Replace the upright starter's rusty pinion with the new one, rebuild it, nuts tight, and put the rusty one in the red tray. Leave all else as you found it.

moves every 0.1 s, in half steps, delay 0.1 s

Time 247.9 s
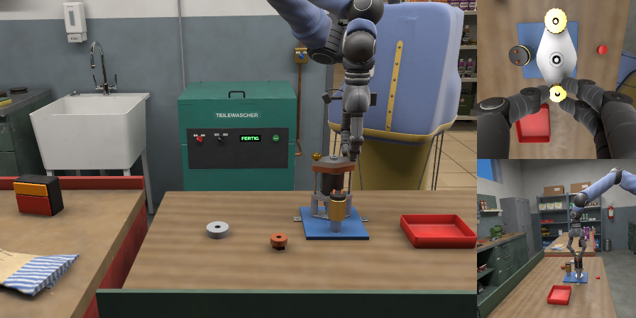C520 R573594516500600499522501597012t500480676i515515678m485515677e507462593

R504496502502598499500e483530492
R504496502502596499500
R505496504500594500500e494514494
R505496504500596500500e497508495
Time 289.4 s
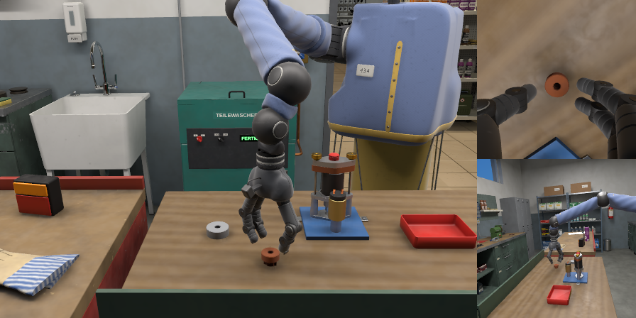C520 R516627464500600500432500573056t500460677i515538678m485539678e508502569

R501532502
R501538502
R503530501499500503500
R504516502
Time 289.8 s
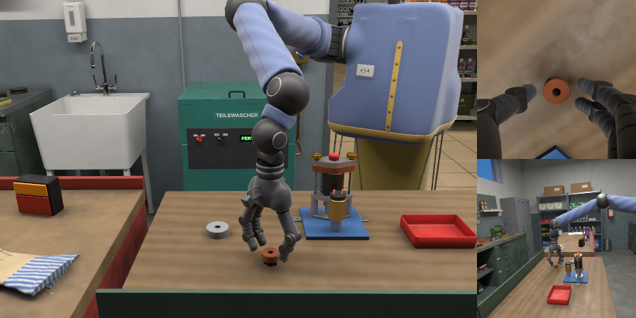C520 R516633464500600500432500573056t500460677i515538678m485539678e508505569

R504504502
hold
hold
R503498501500498500500t500504500i500495500m500496500
Rt500505500m500495500
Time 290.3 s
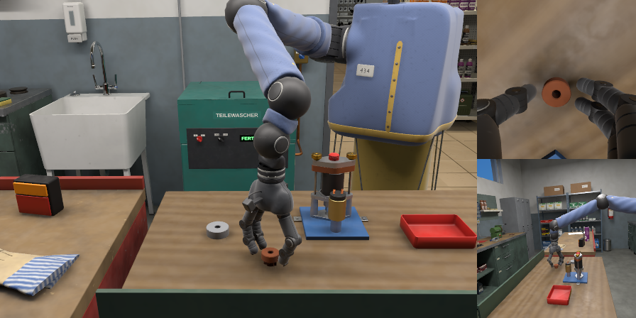C520 R516635465499600500432500573056t500460677i515538678m485539678e508507568

Rt500505500i500495500
Rt500505500i500494500m500495500
Rt500505500i500495500m500495500
Rt500505500i500495500m500495500
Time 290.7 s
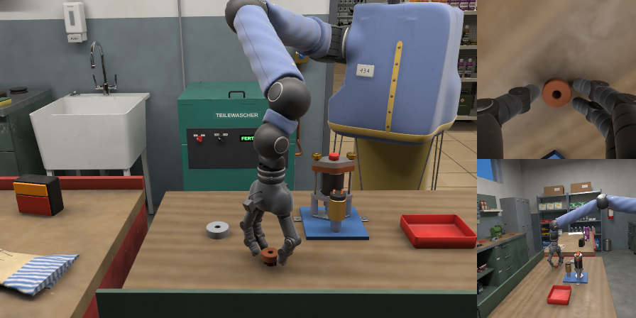C520 R516635464499600500431500573045t500465677i515532678m485534678e508507568

Rt500505500i500495500m500495500
Rt500502500i500495500m500495500
Rt500499500i500495500m500495500
Rt500501500i500499500m500501500
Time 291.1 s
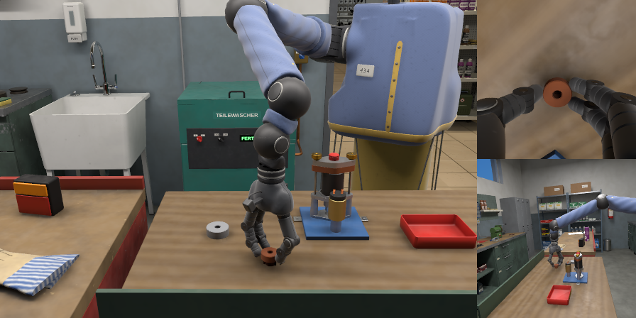C520 R516635464499600500431500573035t500470677i515527678m485528678e508507568

Rt500511497i500493498m500495498
Rt500521493i500487495m500489496
Rt500523492i500484494m500485495
R501494502t500520492
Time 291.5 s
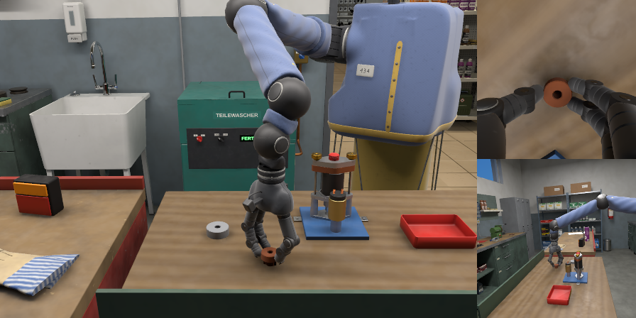C520 R516635464499600500431500573031t500472676i515525678m485526677e508507568

R501486502t500520492i500483494m500484495
R503476501t500521492
R506460501500496500500i500482494
R512444504500492500500
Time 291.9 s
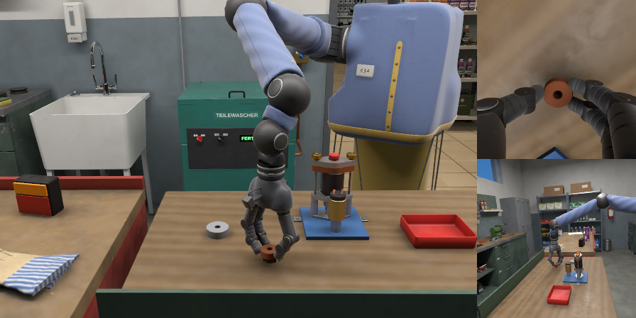C520 R516633464500600500431500573030t500473676i515525678m485526677e508505569

R532428508500488500500t500523491i500480493m500482494
R552424513500484500500
R573432516500482500500
R586440520502482499500
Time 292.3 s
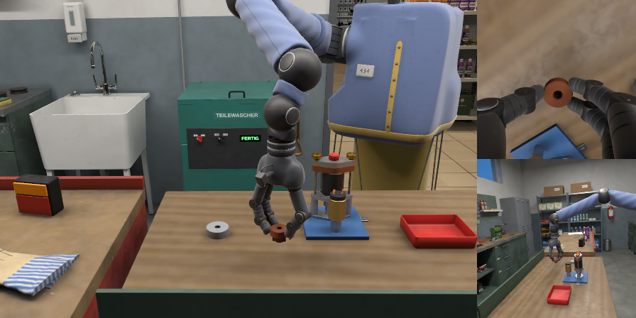C520 R521621466500600499426500567030t500473676i515525678m485526677e509496571

R596452520502484499500
R599460522503484501500
R601468524501484502500
R603474524500482500500
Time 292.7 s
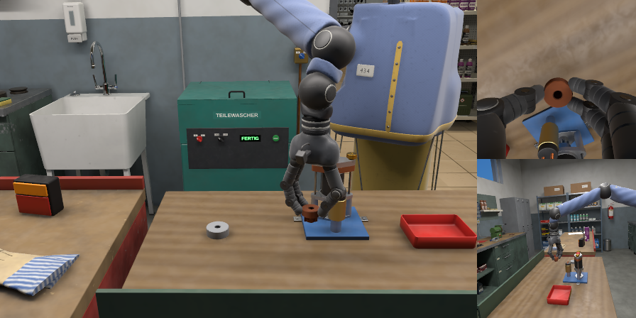C520 R542610471499600500417499556030t500473676i515525678m485526677e513487572

R603478524502482499500
R605482523502484499500
R605486523502484499500e535486484
R605488523502482499500e538486484
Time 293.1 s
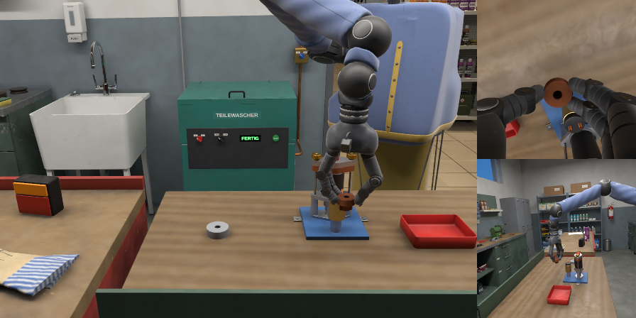C520 R563606476499600500411499546030t500473676i515525678m485526677e519482571

R605492523500482500500e538490481
R605496523500484500500e539498479
R606498525502484499500e542500476
R605500523502484499500e545500477
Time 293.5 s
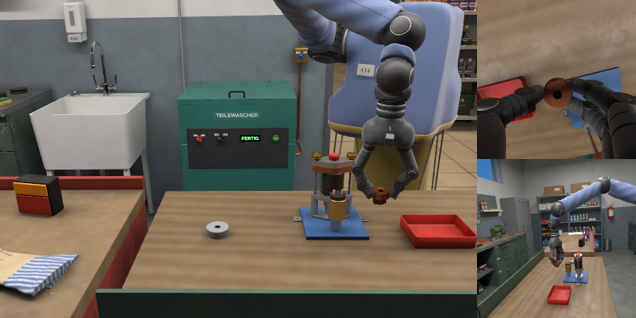C520 R582605480499600500406499535030t500473676i515525678m485526677e527479568

R605504523502482499500e546502476
R603508524500482500500e548506475
R601514524500484500500e550508474
R597518522500484500500
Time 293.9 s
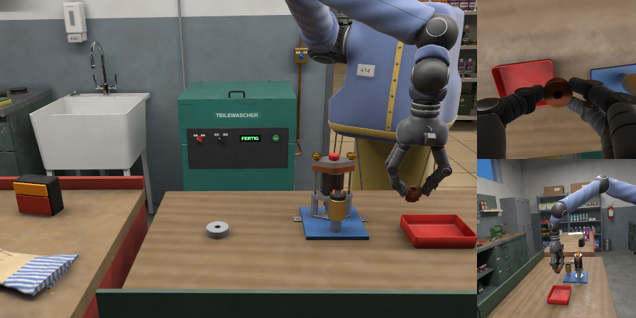C520 R604607486499600500403499523030t500473676i515525678m485526677e537478563

R582520517499484498500
R566526516501482497500
R542528513502482499500
R524526508500484500500
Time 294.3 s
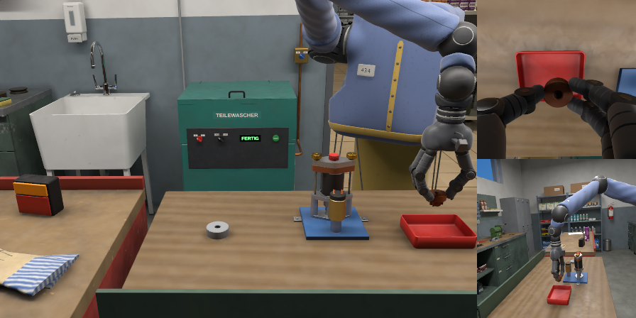C520 R622612490500600500400500510030t500473676i515525678m485526677e547480558

R511514505
R504502502
hold
hold
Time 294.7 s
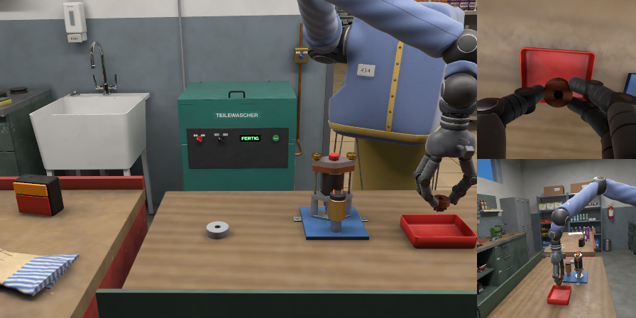C520 R624616490499600500400499504030t500473676i515525678m485526677e549482557

hold
hold
R499496503
hold
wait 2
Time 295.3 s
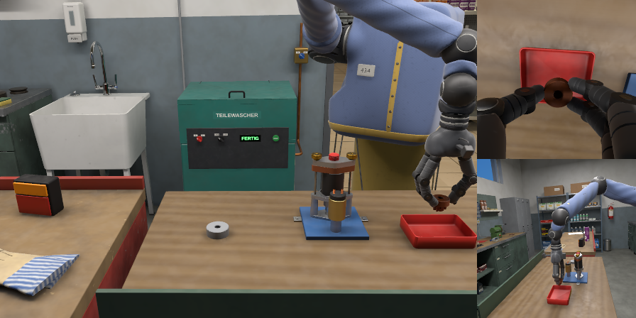C520 R624616490500600500400500505030t500473676i515525678m485526677e549482557

R501514504
R499532506
R499550506
R501556502
R501556502
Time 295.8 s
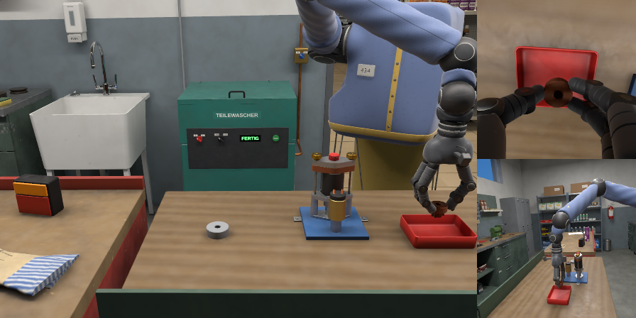C520 R623622491500600500400500505030t500473676i515525678m485526677e549486555

R501546502
R502532503
R502518503
R501512502
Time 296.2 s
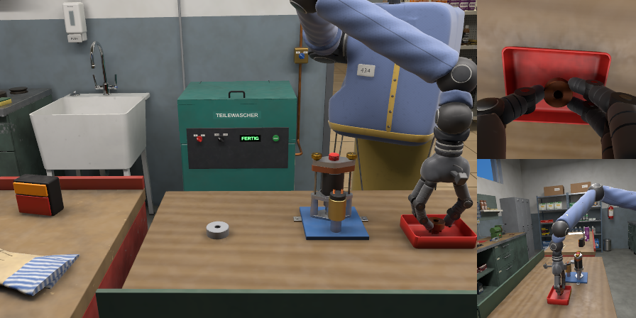C520 R623632491500600500400500505030t500473676i515525678m485526677e549493552

R501510502
hold
hold
Rt500512497i500490497m500491498
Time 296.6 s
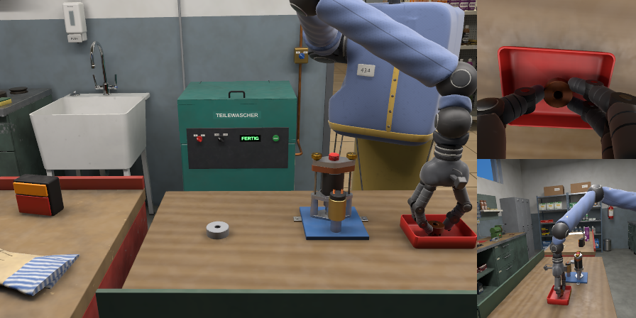C520 R623634491499600500400499505030t500473676i515525678m485526677e549494552

R501500502t500501500i500499500m500499500
R501498502t500499500i500501500m500501500
Rt500498500i500503500m500503500
R501498502t500497500i500504500m500504500
R501494502t500492500i500510500m500509500
R501480502t500483500i500517500m500516501
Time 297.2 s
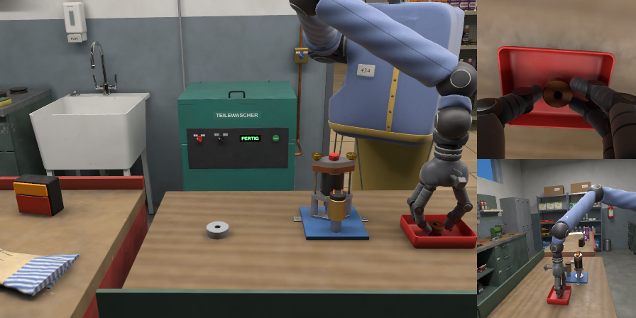C520 R623634491499600500400499505038t500469677i515529678m485530678e549494552

R502466503i500515500
R502450503m500510500
R501438502t500497500
R500424500
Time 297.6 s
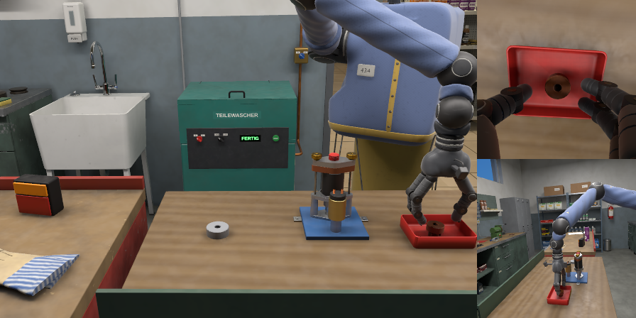C520 R623629491500600500400500505067t500454677i515544678m485544678e548490553

R503418501
R501420502e503452522
R501432502e503458519
R501446502
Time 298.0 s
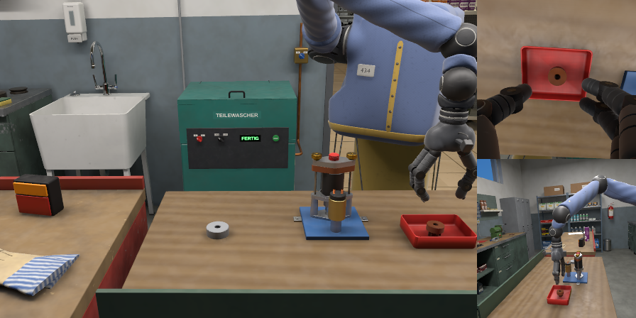C520 R623611491500600499400500505069t500453677i515545678m485546678e548480558

R503456501
R503476501
R503490501
hold
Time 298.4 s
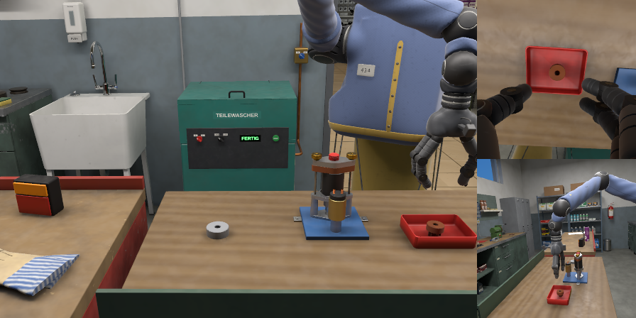C520 R623604491500600500400500505069t500453677i515545678m485546678e548475561

hold
R501498502
hold
hold
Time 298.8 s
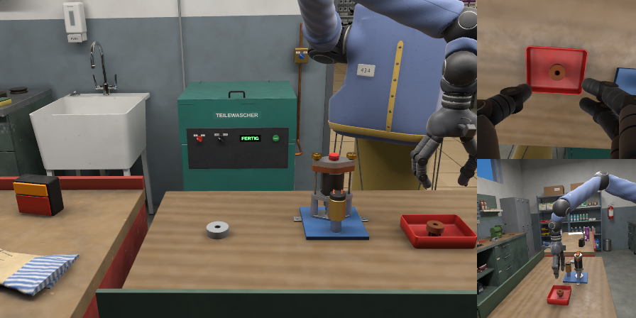C520 R624604491500600500400500505069t500453677i515545678m485546678e549475561

hold
hold
hold
hold
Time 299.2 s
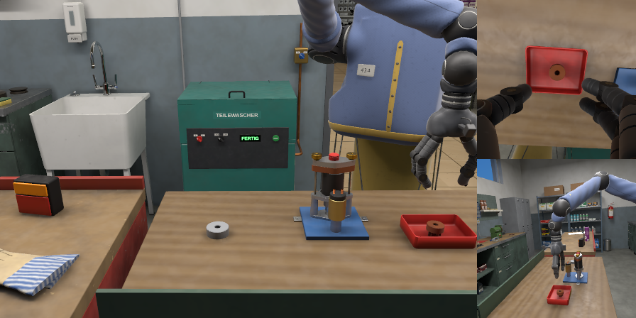C520 R623604491500600500400500505069t500453677i515545678m485546678e549475561

done
